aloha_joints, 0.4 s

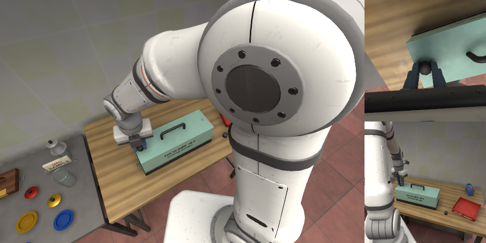R joints -59 12 123 0 44 34, 268 352 877, 0 0 -100, 43 -90 0, 23. Torso joints 387. Base. Head 8 53. Camera -2 161 1410, 60 9 -79, 14 -99 0
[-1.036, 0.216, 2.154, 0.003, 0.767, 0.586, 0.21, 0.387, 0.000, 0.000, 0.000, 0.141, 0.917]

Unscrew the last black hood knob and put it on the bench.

[-1.038, 0.217, 2.153, 0.002, 0.770, -0.311, 0.00, 0.387, 0.000, 0.000, 0.000, 0.139, 0.916]
